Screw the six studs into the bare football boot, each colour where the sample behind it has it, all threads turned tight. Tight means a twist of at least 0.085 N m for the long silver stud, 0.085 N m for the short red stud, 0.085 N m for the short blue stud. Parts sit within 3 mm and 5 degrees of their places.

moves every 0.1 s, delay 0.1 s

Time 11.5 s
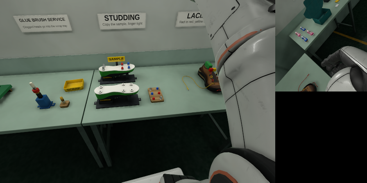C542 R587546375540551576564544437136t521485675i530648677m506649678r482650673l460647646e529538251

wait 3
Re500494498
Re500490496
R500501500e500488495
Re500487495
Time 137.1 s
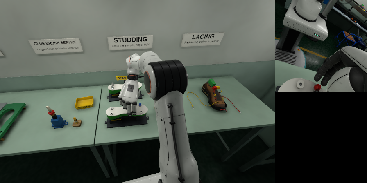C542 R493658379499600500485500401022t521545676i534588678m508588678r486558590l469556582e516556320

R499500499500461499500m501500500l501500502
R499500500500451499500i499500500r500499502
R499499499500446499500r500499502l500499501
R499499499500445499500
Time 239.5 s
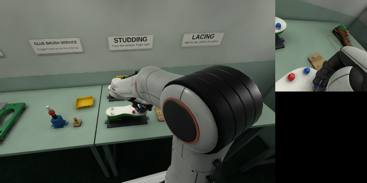C542 R505658379500600501593500538003t521554676i534576678m508579678r485561579l469559573e520539285

R502500500498553500500
R502500500498553500500
R502500500499553501500
R502500499499552501500
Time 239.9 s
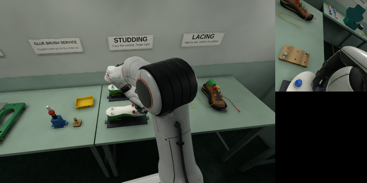C542 R505658379501600501591500459003t521553676i534576678m508579678r485561579l469559573e512547304

R502500499499553501500
R502500499499554502500
R503500499499553502500
R502499498500552502500t501511497i499496499
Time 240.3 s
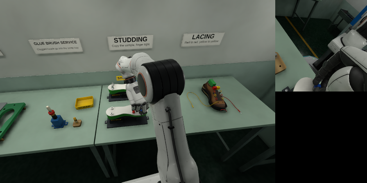C542 R505658379502600500535500406003t521553676i534576678m508579678r485561579l469559573e515554317

R502499498500551502500t501510497i499497499m500493496
R502499499500543502500t500504499i500499500m500497499
R501499499500530502500t501500500i500501500m500501500
R501499498501517502500t501499500m500501500
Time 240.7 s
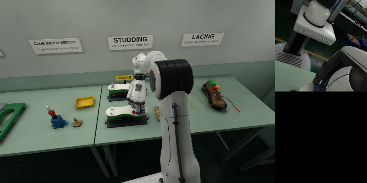C542 R505658379502600499473500404004t520552676i534576678m508579678r485561579l469559573e522555319

Rt501498500i500502500m500502500
Rt501498500i500503500m500503500
Rt501497500i500505500m500504500
Rt501494500i500511500m500507500r501497504l501497504
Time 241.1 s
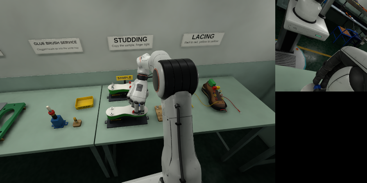C542 R505658379501600500468500405011t521549677i534579678m508582678r485561579l469559573e523554318

R501499500500500501500t501494500i500509500m501505500r501496506l500498504
Rt500497500i500505500m501504500r500497510l501498508
R501500500500497500500t500501500l501499506
R500500499500487500500t500501500r500499505l500500504
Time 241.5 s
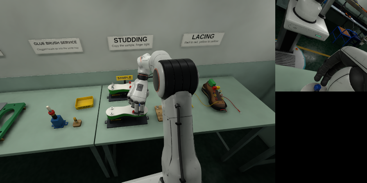C542 R505658379500600499469500405022t521544677i534588678m509588678r486557589l469556580e523554318

R499499499500474500500r500500503l500500502
R499499499501460500500r500500503l500500502
R500499499500450500500l501500502
R500499499500446499500r500500502l501500502
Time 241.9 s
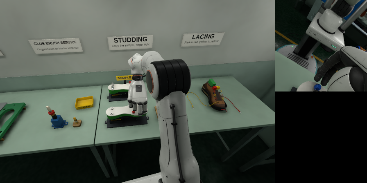C542 R505658379499600500524500403022t521545677i534588678m509588678r486557593l469556583e517554317

R499499499500445499500l501499501
R499498499500446499500
R500498499500445499500
R500498499501445499500
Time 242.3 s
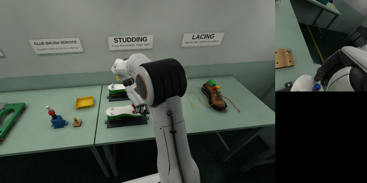C542 R505658379499600499588501452022t521545677i534588678m509588678r486557594l470555584e512548306

R500499499501446499500
R500499499501445499500
R500498498501446499500
R500498498501446500500
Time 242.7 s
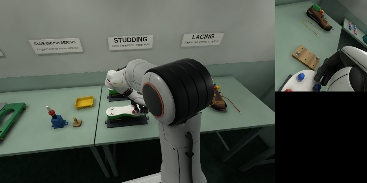C542 R505658379500600499595500532022t521545677i534588678m509588678r486557594l470555584e519540287

R501498498501448500500
R501499498501450500500
R501498498501452501500
R501498498501460501500
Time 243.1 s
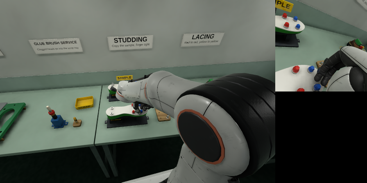C542 R505658379501600499546501589022t521545677i534588678m509588678r486557594l470555584e529537270

R501498498501470501500
R500499499501475501500
R500499500501479501500
R501498500501482501500
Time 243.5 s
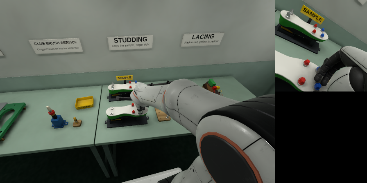C542 R504658379501600499508501600022t521545677i534588678m509588678r486557594l470555584e531537263

R501499500501485501500
R501499500501487501500
R501499500500489501500
R501498500500489501500
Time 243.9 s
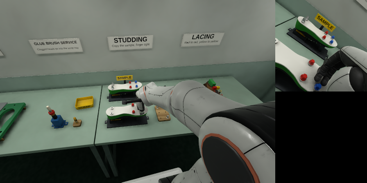C542 R505658378500600499487501599022t521545677i534588678m509588678r486557594l470555584e531537262

R501499500500489500500
R501499500500489500500
R501500500500488500500
R500500500500487500500
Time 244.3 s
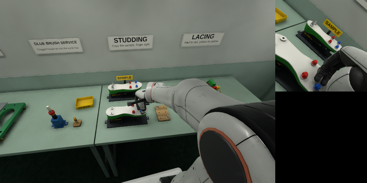C542 R505658379501600499470501595022t521545677i534588678m509588678r486557594l470555584e531537263

R500500499500486501500
R501499499500483501500
R501499500500481500500
R500499501500479500500
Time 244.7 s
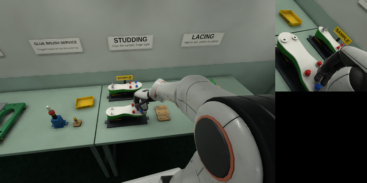C542 R504658379501600500447500585022t521545677i534588678m509588678r486557594l470555584e530537267

R500500500500474501500
R501500500500469501500
R502500500499464500500
R501500500499458500500
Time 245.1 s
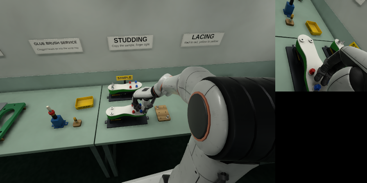C542 R504657379501600501415500553022t521545677i534588678m509588678r486557594l470555584e531538279

R501500500499452500500t500504500i500497500m500496500
R502501500498449500500t500505500i500496500m500495500
R502501500498452500500t500505500i500496500m500495500
R501501499498462500500t500504500i500496500m500495500
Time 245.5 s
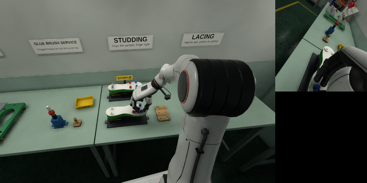C542 R504657379500600502401500483013t522549677i534584678m509584678r486557594l470555584e532543299

R501500499498476499500t500504500i500496500m500495500
R501500499498489499500t500499500i500496500m500495500
Ri500496500m500495500
Ri500496500m500495500
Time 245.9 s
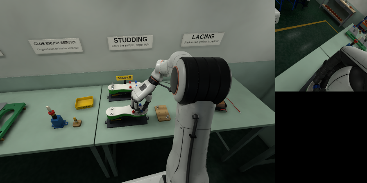C542 R504657379500600500408500462008t522550677i534579678m509578678r486557594l470555584e531546305

Ri500495500m500499500
Rt500504499i499499499m500498498
R502500499500503500500t500508498i499498499m500496498r500501497l500501498
R502500499500513500500t501512497i498497498m500494497r500500496l501500496
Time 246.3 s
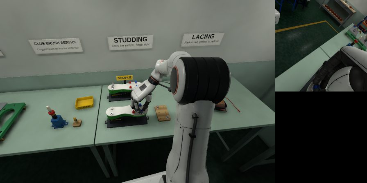C542 R504658379500600500407500463006t522551676i534578678m509578678r486557593l470555584e531546305

R502499498500526500500i499495498r500500496l501501496
R501500498500540499500r500500496l501501496
R501500498501550499500t501509497r500500496l501501496
R501499497501550500500r500501496
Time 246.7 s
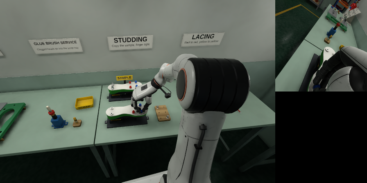C542 R504658379500600499401501517005t522552676i534577677m509578678r486557588l470557578e532540291

R501499497501549500500i499496499m499493497r500501496l500501497
R501500497501542500500t501510497m499493497r500501496l500501497
R500500497502534499500
R500500498501529499500r499501497l500501497
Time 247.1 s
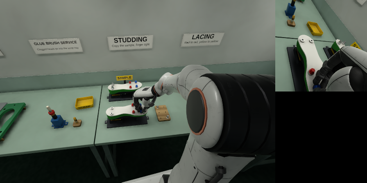C542 R505658379500600499430501572004t521552676i534577678m509578678r486558583l470558575e530537273

R500499498501525499500
R500499499501521499500t502510497r499502498
R500499499501519500500
R500499499501516500500
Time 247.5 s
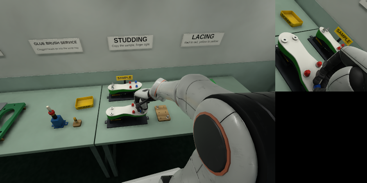C542 R505658379500600499458501591004t521553676i534578678m509578679r486559581l469559573e530537266

R500500499501514499500i499495498r500502498l500501499
R500499499501513499500
R500499499500512500500
R500500499500511500500
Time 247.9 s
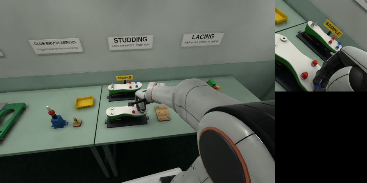C542 R505658379500600500478500597003t520553676i534577678m509578679r486561579l469560572e531537263

R500499499500511500500
R500499499500511500500
R500500499500512499500
R500500499500514499500
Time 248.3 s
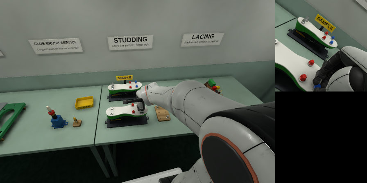C542 R505658379500600500495500600003t520553676i534577678m509578679r486561579l469560572e531537262

R500499499500515500500
R500500499500518500500
R500500499500522499500
R500499500500525499500
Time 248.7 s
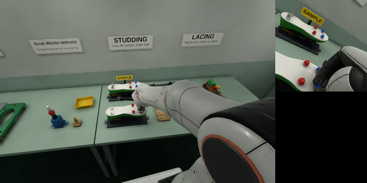C542 R505658379500600500522500597003t521553676i534577678m509578679r486561579l469560572e531537264

R500500500499531499500m500492496
R500499500499539500500
R500499500500546499500
R500499501499550499500
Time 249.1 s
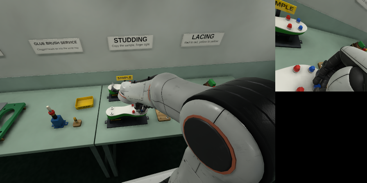C542 R505658379499600501571500570003t521553676i534577678m509578679r486561579l469560572e526537275

R500500501499553499500
R501500500499554500500
R501500499499555500500
R501500499498555500500
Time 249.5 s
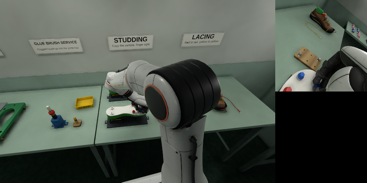C542 R505658379500600502600500497003t521553676i534577677m509577679r486561579l469560572e515543295

R501499499498555500500t503510497
R502499499499555501500
R502499499499555501500
R502499499499555501500
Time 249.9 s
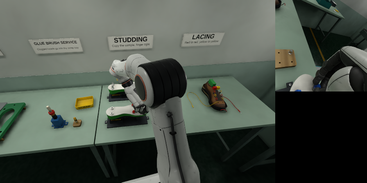C542 R505658379501600501565500424003t521552676i534577677m509577679r486561579l469560572e512552312

R502499500500555502500
R503499499500553502500
R503499499500549502500t502507498i499497499m499495497
R502499499500538502500t501502500i500499500m500499500
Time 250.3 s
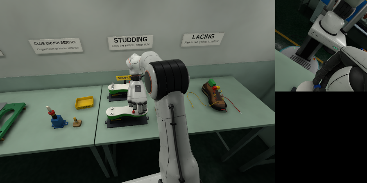C542 R505658379501600500491500400003t521552676i534577677m509577678r486561579l469560572e520555319

R502498499500526502500t500499500i500501500m500501500
R501499499500514501500t501499500i500502500m500502500
R501499499t501498500i500503500m500502500
Rt501498500i500503500m500502500
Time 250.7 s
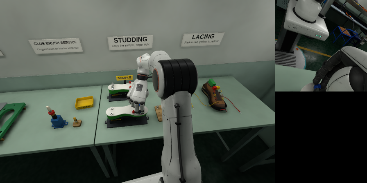C542 R505658379501600499467500406007t521550676i534579678m509579679r486561579l469560572e523554318

Rt501493500i500508500m500508500r500499502l500499502
Ri500508500m500511499r500498506l500499504
Rm500509499r500498505l501497508
R500499499500497501500t500500501m500502500r500498509l501498505
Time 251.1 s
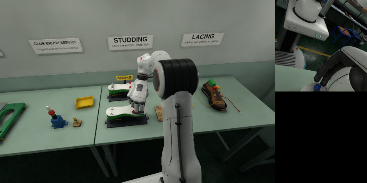C542 R505658379501600500468500405023t521544676i534587678m509590678r486559584l469558576e523554318

R500498499500488501500r500499506l502496505
R500498499500476500500t500501500m500498500r500500505l501499505
R500497499500461499500r500500503l501499504
R499497499500451499500r500500503
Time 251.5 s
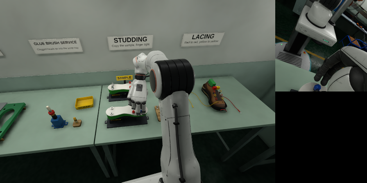C542 R505657379500600500503500400022t522545676i534588678m509588678r486558591l470555583e519555318

R499498499500447499500l500500502
R499499499500446499500r500499502
R499499499500445499500
R500498499500446499500
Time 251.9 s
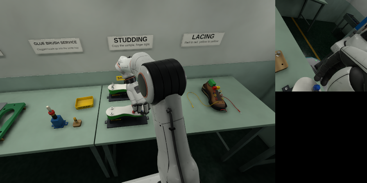C542 R505657379499600500575501433022t522545676i534588678m509588678r486557594l469555585e513550310

R500498499500446499500
R500499499501446499500
R500499498501445499500
R500498498501445500500
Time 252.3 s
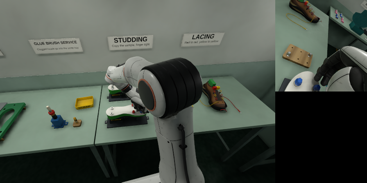C542 R505657379500600499600500509022t522545676i534588678m509588678r486557594l469555585e516542293

R500498498501446500500
R501498498501447500500
R501499498501449500500
R501499498501451501500
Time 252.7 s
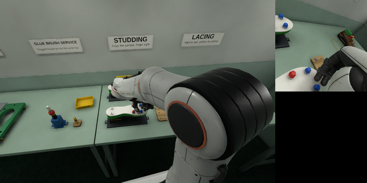C542 R505657379501600499563501578022t522545676i534588678m509588678r486557594l469555585e527537273

R500499498501460501500
R500498499501470501500
R500498499501475501500
R501498499501478501500
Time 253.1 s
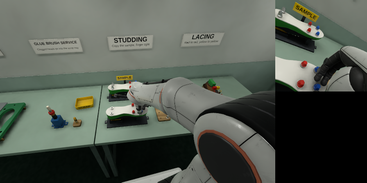C542 R504657378501600498516501599022t522545676i534588678m509588678r486557594l469555585e531537264

R502498500501482501500
R502499500501485501500
R501499500501487501500
R500499500501488501500
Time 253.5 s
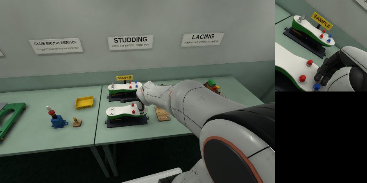C542 R505657378501600499492501600022t521545676i534588678m509588678r486557594l469555585e532537262

R501499500500488500500
R501500500500489500500
R500500500500489501500
R501500499500488501500
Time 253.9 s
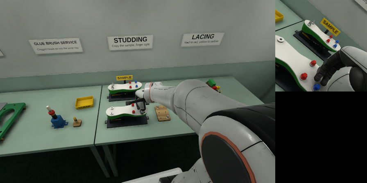C542 R505657379500600500475500597022t521545676i534588678m509588678r486557594l469555585e531537263

R501499499500487500500
R501499500500485500500
R500499500500483500500
R500499500500482501500
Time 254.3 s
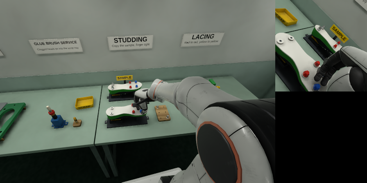C542 R504657379501600500454500589022t522545676i534588678m509588678r486557594l469555585e530537265

R501500500500479501500
R501500500500473500500
R501500500499469500500
R501500500499463500500
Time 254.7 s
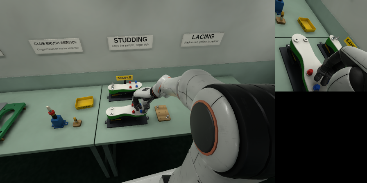C542 R504657379501600500424500565022t522545676i534588678m509588678r486557594l469555585e531537274

R501500500499456500500
R501501500499452500500
R502502500498449500500
R502503500498453500500t500503500i499497500m500495500
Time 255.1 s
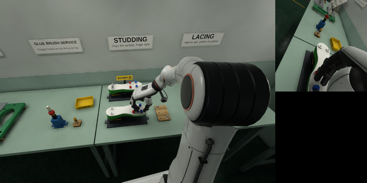C542 R504657379500600502400500500022t521545676i534588678m509588678r486557594l469555585e532541294

R501504500498464500500t500504500i499496500
R501503499498477499500m500495500
R501501499498490499500t500504500i500496500m500495500
Rt500503500i500496500m500495500
